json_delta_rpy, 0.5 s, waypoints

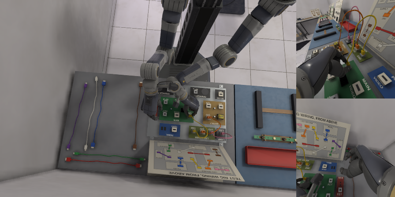R 536 -260 241, 13 36 -92, 94 -34 1, 17, tips 15 24 124, 15 69 125, 6 43 74, -10 40 66, -22 39 60. L 505 -71 48, 47 5 -88, -13 -98 -12, 1, tips 18 -36 123, 16 -58 126, 7 -45 62, -10 -43 56, -22 -42 51. Base. Camera 705 -313 1206, -24 0 -97, -3 100 1

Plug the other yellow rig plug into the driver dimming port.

{"right": {"position": {"x": -1.8, "y": -3.1, "z": -3.1}, "rotation": {"roll": -1.5, "pitch": 1.0, "yaw": -0.5}, "grip": 0.21, "thumb": {"thumb_x": 0.0, "thumb_y": -3.0, "thumb_z": 0.0}, "index": {"index_x": 0.0, "index_y": 3.0, "index_z": 0.0}, "middle": {"middle_x": 0.0, "middle_y": 0.2, "middle_z": -0.3}, "ring": {"ring_x": 0.0, "ring_y": -0.1, "ring_z": 0.0}, "little": {"little_x": 0.5, "little_y": 0.1, "little_z": -0.5}}, "left": {"position": {"x": -0.8, "y": 1.2, "z": -6.4}, "rotation": {"roll": 0.2, "pitch": 0.7, "yaw": 0.0}, "grip": 0.00, "thumb": {"thumb_x": -2.0, "thumb_y": -19.3, "thumb_z": -7.2}, "index": {"index_x": 3.5, "index_y": 22.8, "index_z": -10.0}, "ring": {"ring_x": -0.1, "ring_y": -0.2, "ring_z": -0.2}, "little": {"little_x": 0.4, "little_y": 0.0, "little_z": -0.1}}, "base": {"forward": -0.1, "left": 0.1, "turn_left": 0.0}}
